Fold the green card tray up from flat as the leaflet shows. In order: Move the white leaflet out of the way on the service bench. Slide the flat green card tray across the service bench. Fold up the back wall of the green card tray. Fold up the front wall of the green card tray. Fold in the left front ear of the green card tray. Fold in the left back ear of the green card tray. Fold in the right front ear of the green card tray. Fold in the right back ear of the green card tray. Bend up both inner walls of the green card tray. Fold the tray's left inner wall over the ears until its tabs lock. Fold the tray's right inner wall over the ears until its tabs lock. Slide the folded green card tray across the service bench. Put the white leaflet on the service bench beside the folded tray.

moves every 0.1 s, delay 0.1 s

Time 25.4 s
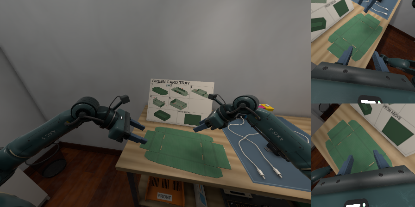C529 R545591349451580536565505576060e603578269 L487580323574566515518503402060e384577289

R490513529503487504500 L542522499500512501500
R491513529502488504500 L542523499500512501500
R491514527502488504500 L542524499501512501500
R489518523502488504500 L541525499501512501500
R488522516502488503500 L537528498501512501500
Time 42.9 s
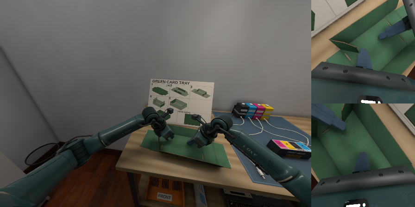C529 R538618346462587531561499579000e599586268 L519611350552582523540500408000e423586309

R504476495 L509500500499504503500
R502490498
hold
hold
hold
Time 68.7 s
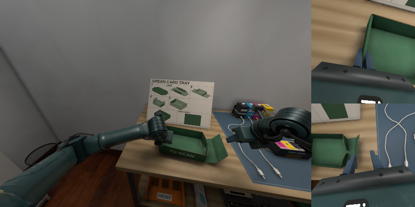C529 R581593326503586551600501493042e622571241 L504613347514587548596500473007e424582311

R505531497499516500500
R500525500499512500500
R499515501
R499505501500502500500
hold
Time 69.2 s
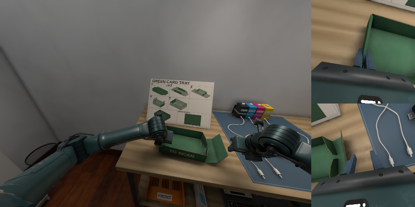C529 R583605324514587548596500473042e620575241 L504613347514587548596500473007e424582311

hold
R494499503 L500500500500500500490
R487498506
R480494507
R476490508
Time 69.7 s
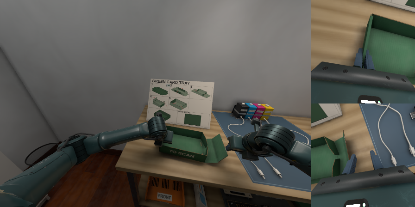C529 R580605325514587548596500472042e619576244 L504613347513587548596500473006e424582311

R474489507
R475490507
R475492507
R474494507
R472499508e485499522
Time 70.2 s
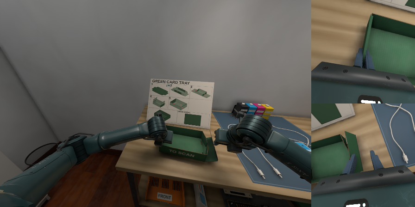C529 R566599330514587548596500472041e610579259 L504613347514587548596500473006e424582311

R472504508e486496521
R475509508e489495517
R480513506e492496512
R487516504e495500506
R492519503
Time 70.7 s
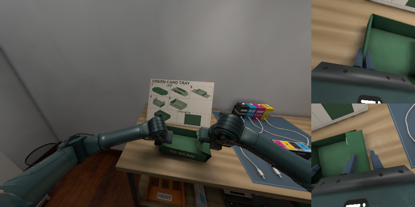C529 R554602333514587548596500472042e605577267 L504613347513587548596500473006e424582311

R496520502 L500500500
R500522501500500500491
R500522500
R500518500500500500483
R500512500
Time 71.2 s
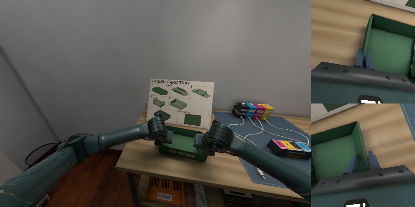C529 R551612334514586548596500472032e604581266 L504613347514587548596500473006e424582311

R502505500500500500476
R504501499
R504500499499500499500
R504499499
R502498499
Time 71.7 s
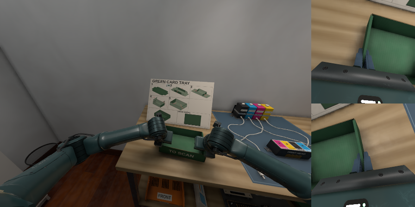C529 R552615334513586549596501473006e605581264 L504613347513587548596500473006e423582311

R502498499
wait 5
L499500500
hold
hold
R501500500500501500509 L499499500501500500512
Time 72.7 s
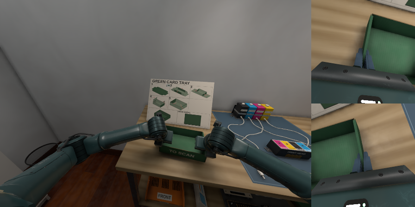C529 R553614333513587548596500473006e605581264 L504613347514587548596500473006e424582311

L499495499501502500500
L499485498500508500500
L500474497500515500500
L501471496500519500500
L504472496500520500497
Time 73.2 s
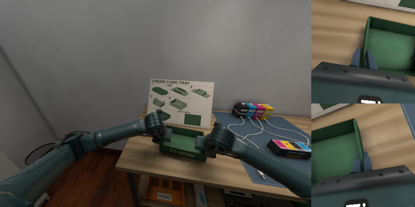C529 R553614333514587548596500472006e605581264 L504605346521586546591500459018e420578312

L513478500500519499496
L522485504500519499500
L527493506500519500497
L529497508501519500500
L529499508501519499497
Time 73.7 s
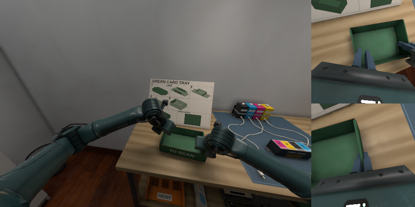C529 R553614333514587548596500472006e605581264 L512597347535586537573499432011e422574315

L529499508500519499500
L529499508500519499497
L529499508501519499500
L529499507501519499500
L529499505501519500500
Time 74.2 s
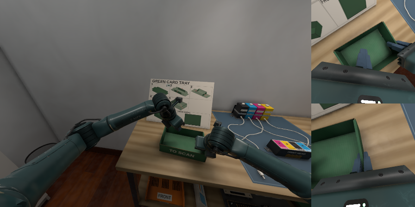C529 R553614333514587548596500472006e605581264 L527597351546586523545499411000e433571317

L529500503501519500500
L530501500500519499500
L530501498500519499500
L529501496501519500500
L529503495501519500500
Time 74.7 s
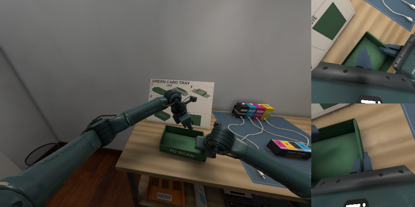C529 R553614333514587548596500472006e605581264 L543597352552585505511499401000e448568318

L528506495501519499500
L525512495501519499500
L520518496501518500500
L512519498500511500500
L504517499500504500500
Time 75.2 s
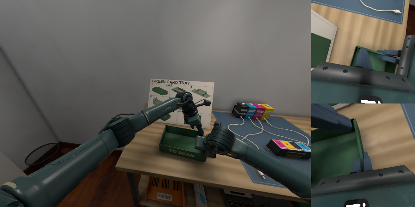C529 R553614333514587548596500472006e605581264 L557602349551585487476500403000e466564314

L500514500
L499514500
L499514500
hold
hold
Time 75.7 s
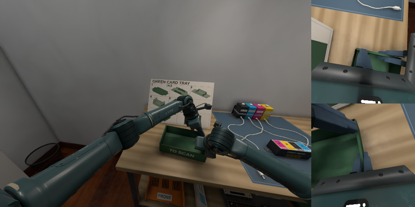C529 R553614334514586548596500472007e605581264 L558605349552584485473500404000e469566314

L499512501
R500499501 L499505501
L497496501500499502540
L484484503500495501540
R500499500500500500519 L469473505500491499540
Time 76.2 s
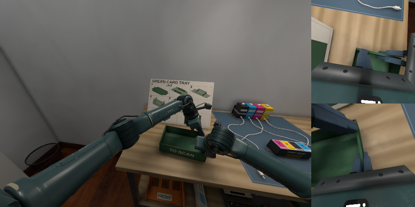C529 R553614333514587548596500472006e605581264 L557604349552584485473499404003e465565315

L458475503500490498540
L455481497500490498534
R500500500 L454485494500490498500e446512502
R500496499500499499524 L453486493499490498500
R499482495502496499500 L453487492499490498500
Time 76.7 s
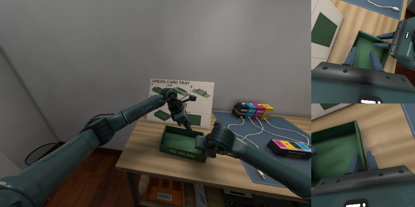C529 R553614333514587548596500473030e605581264 L535593349556583496492501400048e437570318

R499468492503492499500 L455487493499490498500
R501462491504489499500 L463489494499492498500
R505463493504489500500 L473492496499494499500
R512466497504490500500 L486496497
R518471500504490499500 L495499499500499500500
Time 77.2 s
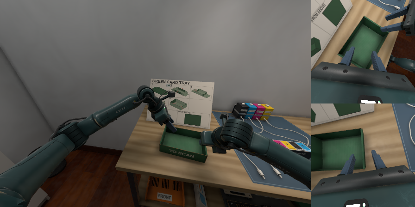C529 R554599330507584555599500487049e610575262 L516587346559581504507500400051e420571315

R518479502503492499500
R515485503502494500500
R508492502
R503497501
hold
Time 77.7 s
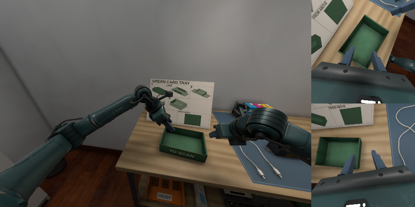C529 R561588331500581559600500499049e617569255 L515587346559581504507500400051e419571315

R500500500500500500500
hold
B500503497
B500507493
B500512488
B501517483
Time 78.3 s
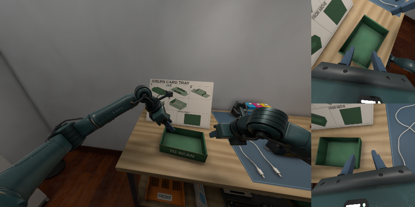C529 R561588331500581559600500499049e617569256 L515587346559581504507500400051e419571314

B501522477
B501525473
B501529470
B501532467
B502535464
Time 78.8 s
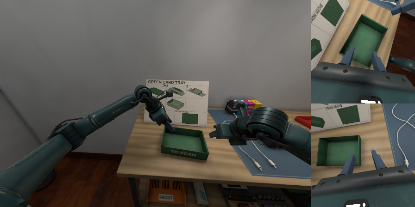C529 R561588331500581559600500499049e618569257 L515587346559581504507500400051e419571314

R500500500 B502536462
B502537461
B502537460
B502537460
B502537461
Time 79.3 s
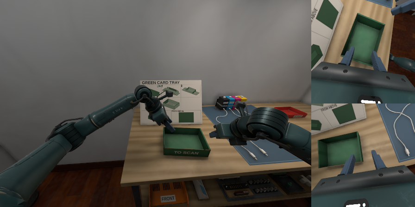C529 R561588331500581559600500499049e618569257 L515587346559581504507500400051e419571313

B502536463
B502533466
B501530468
B501526472
B501523476
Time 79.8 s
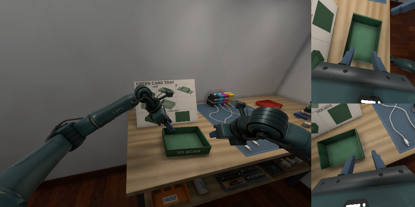C529 R561588331500581559600500499049e618569256 L515587346559581504507500400051e419571314

B501519481
B500514485
B500509490
hold
hold
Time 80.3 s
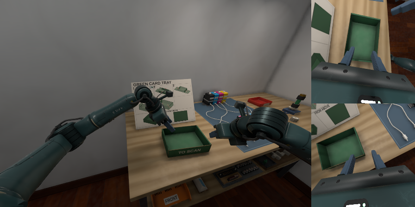C529 R561588331500581559600500499049e617569256 L515587346559581504507500400051e419571315

hold
hold
hold
R500499506500499500497 L481501504497497494519
R500497512499497500496 L461502508494495487500
R499496515499496500500 L451501510493494484500
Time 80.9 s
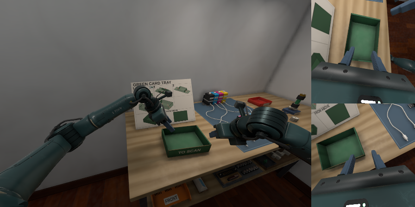C529 R561588332500581559600500500048e616569256 L512587346561579504509498400051e416572314

R499497514499497500497 L452500510494494485500
R500499514500497500500 L454499511494494486500
R500501514500497500497 L453498513494494486500
R499505513499497500500 L453497515494495486500
R499509511499497500500 L454496518494495486500
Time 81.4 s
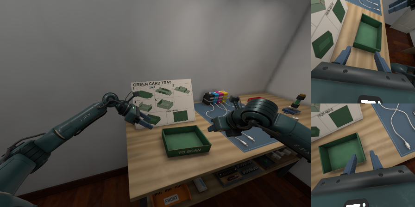C529 R561587339496582558600500506039e614568260 L487587352580560504518483403070e394577299

R498512508499497499500 L459493525494495487500
R497513505500497499500 L463491531494495488500
R498513503500497500500 L466489535495495489500
R498512502 L467489537495496489500
R498510501499499500500 L468488537495496489500
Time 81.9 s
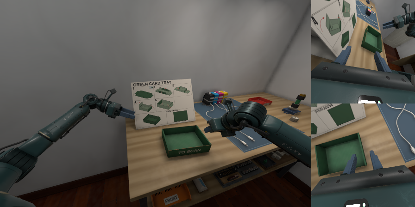C529 R560593343494582556599500512039e613571261 L465583366591540506521468408070e390578294

R498508501499498500500 L468490537495495489500
R499506501 L470494536496495490500
R499506500500499500500 L474499535496495491500
R499507500500499500500 L488507527496496492500
R498507501 L505514516496496492500
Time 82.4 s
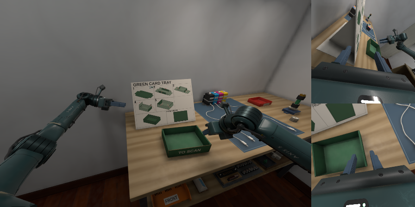C529 R559597344492583556599500514039e612572261 L449579386597522511520456412070e400574305

R499505501500499500500 L510514508497497495500
hold
hold
R500511500 L516502503
R500522501 L532504507
